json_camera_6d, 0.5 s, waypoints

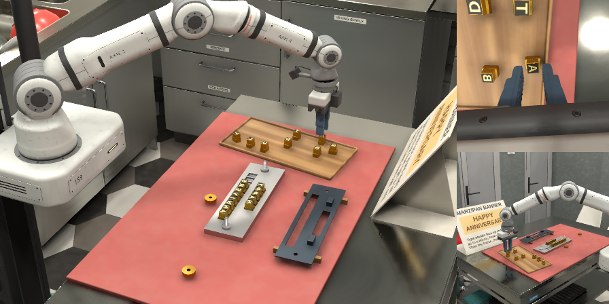R 254 -65 2059, 2 85 52, 44 -48 76, 23. Base. Camera 1982, -2 -85 -53
{"arm": {"position": [0.254, -0.065, 2.059], "rotation": [-0.896, -0.214, 0.388, 0.443, -0.476, 0.760], "gripper": 0.023}, "base": [0.000, 0.000, 0.000]}

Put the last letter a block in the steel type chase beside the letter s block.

{"arm": {"position": [0.255, -0.055, 2.065], "rotation": [-0.895, -0.215, 0.391, 0.446, -0.477, 0.758], "gripper": 0.023}, "base": [0.000, 0.000, 0.000]}
